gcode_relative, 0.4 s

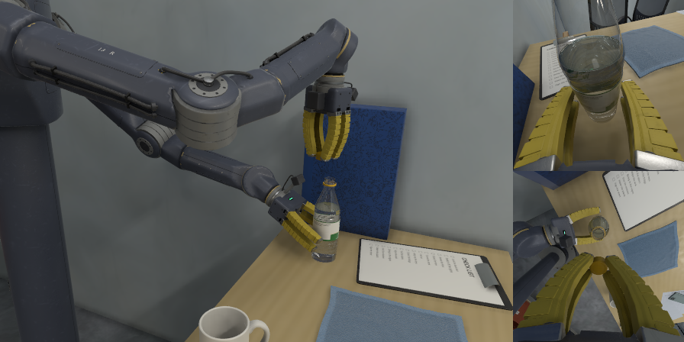R 687 -318 277, -1 0 -100, 37 -93 0, 18. L 721 -299 55, 54 -73 -41, -81 -59 0, 73. Camera 288 -1091 513, 28 91 -31, 96 -29 2

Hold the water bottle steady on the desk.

T1 G91 G1 X27.1 Y16.0 Z-19.9 A0.0 B0.3 C3.2 S1.0
T2 G91 G1 X0.3 Y0.0 Z0.4 A-0.3 B0.0 C0.0 S49.8
